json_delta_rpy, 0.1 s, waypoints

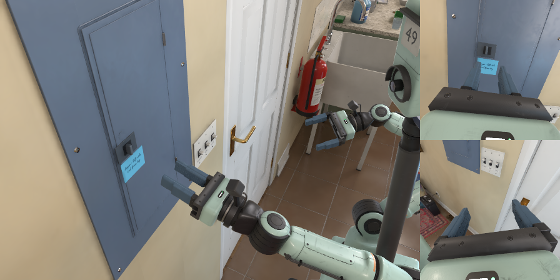R 190 -242 1196, 78 56 -26, 62 -73 29, 94. L 378 329 1433, 97 -3 22, -2 -100 -2, 40. Camera 80 723 1944, 36 -67 -65, -88 -47 -1

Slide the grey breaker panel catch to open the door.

{"right": {"position": {"x": -0.1, "y": 0.1, "z": 0.0}}, "left": {"position": {"x": 3.8, "y": 2.7, "z": 7.7}, "rotation": {"roll": -1.0, "pitch": -0.6, "yaw": 1.4}}}
